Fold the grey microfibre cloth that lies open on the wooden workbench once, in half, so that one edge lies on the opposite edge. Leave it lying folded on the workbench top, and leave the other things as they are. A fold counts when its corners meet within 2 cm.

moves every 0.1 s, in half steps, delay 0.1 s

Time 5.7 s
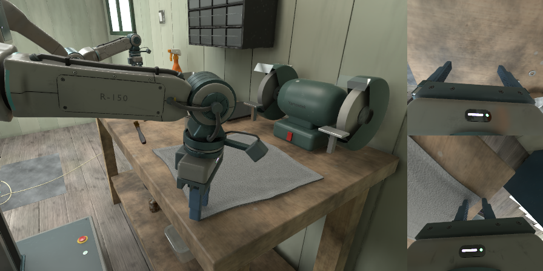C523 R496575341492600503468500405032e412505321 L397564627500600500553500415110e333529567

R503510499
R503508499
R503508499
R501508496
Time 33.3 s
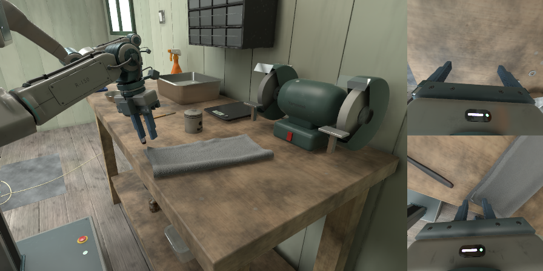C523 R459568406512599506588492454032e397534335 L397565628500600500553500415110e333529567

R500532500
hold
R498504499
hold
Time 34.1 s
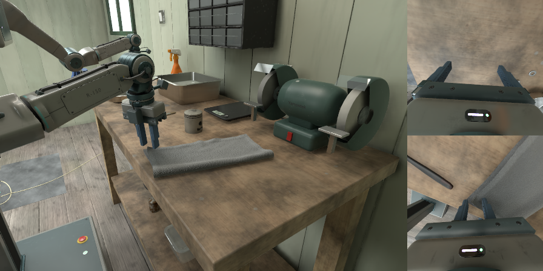C523 R460572406504600508589500454032e397535337 L397565628500600500553500415110e332529567

R498516499
R498520499
R498518499500500500495
R499512497
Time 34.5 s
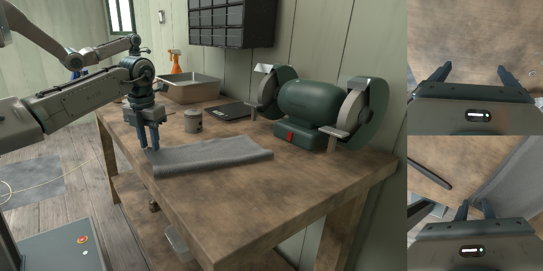C523 R460575406504600508589500454032e395537338 L397565628500600500553500415110e333529567

R501504498
R503500497
R504498495500500500495
R506498494
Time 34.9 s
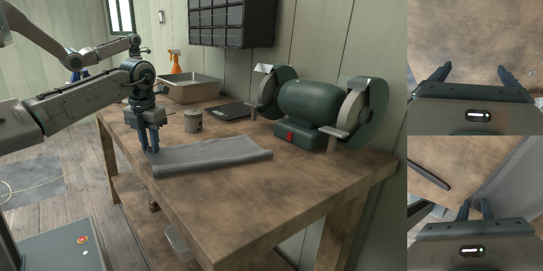C523 R460576406504600508589500454024e395537338 L397565628500600500553500415110e333529567

R508498494500500500495
R508498494
R508498494500500500495
hold
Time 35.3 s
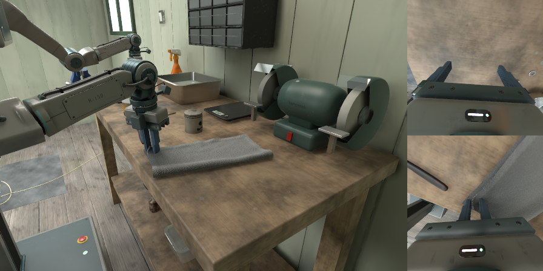C523 R462576405504600508589500454014e396536338 L397565628500600500553500415110e333529567

R501498496500500500496
hold
R498498499500500500497
hold
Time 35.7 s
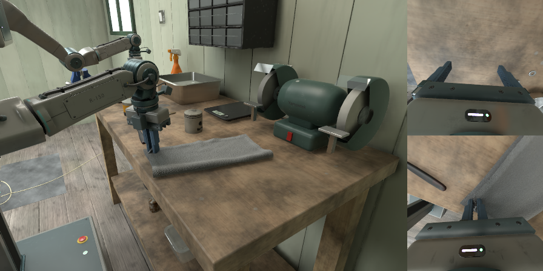C523 R462576405504600508589500454004e397536337 L397565628500600500553500415110e333529567

R498498499500500500497
R498496499
R499476502
R503452503501500503500
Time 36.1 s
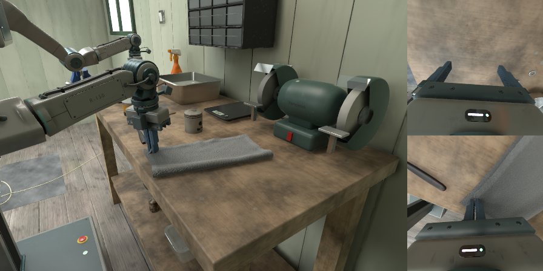C523 R462575405504600508589500454003e397536337 L397565628500600500553500415110e333529567

R508428503501500504500
R510416495500500506505
R512410489500500506500
R511412481499500508500
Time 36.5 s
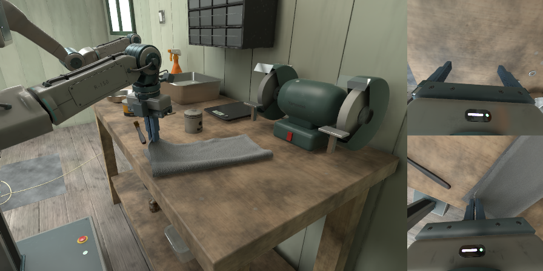C523 R464564405501600508589503454003e404530335 L397565628500600500553500415110e333529567

R505432485498500512500
R496460492498498516500
R483502507498498516500
R472538518499500515500
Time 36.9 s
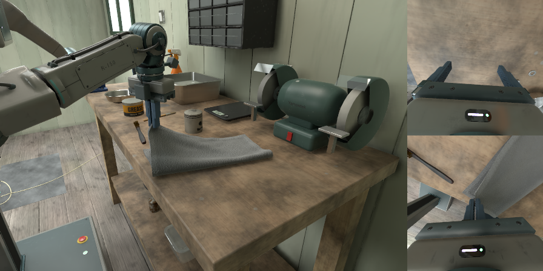C523 R464556403494600507589509454003e409526335 L397564627500600500553500415110e332529567

R466566524500500511500
R467578522499500508500
R471572515
R478560509
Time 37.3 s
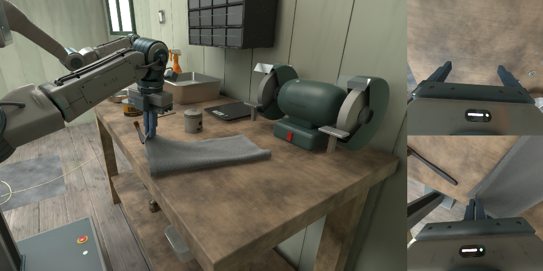C523 R460567407488599507588513455003e403536342 L397565628500600500553500415110e332529567

R486538504499500502500
hold
hold
hold
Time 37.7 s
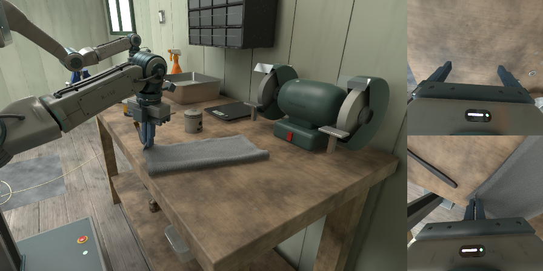C523 R458572407488599506588514455003e400539344 L397565628500600500553500415110e332529567

hold
R498498499500500500521
hold
hold
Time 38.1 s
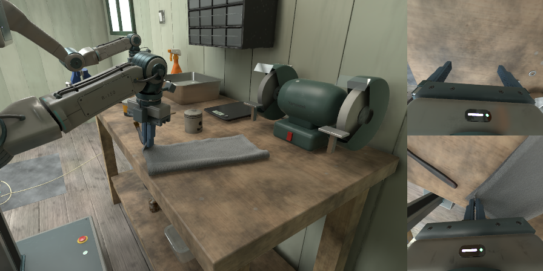C523 R458572407488599506588514455007e400539344 L397565628500600500553500415110e332529567

hold
hold
hold
hold
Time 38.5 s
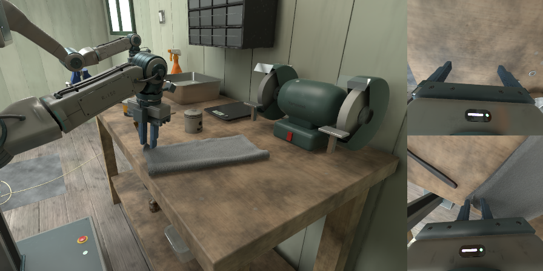C523 R458572407487599506588514455024e400539344 L397565628500600500553500415110e333529567

R490500503
R483504507
R475508510
R472508513
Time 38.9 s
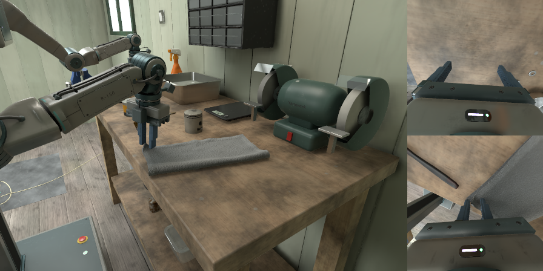C523 R456573408488599506588514455024e399540344 L397565628500600500553500415110e333529567

R472506513
R472502513
R472500513
R474500512
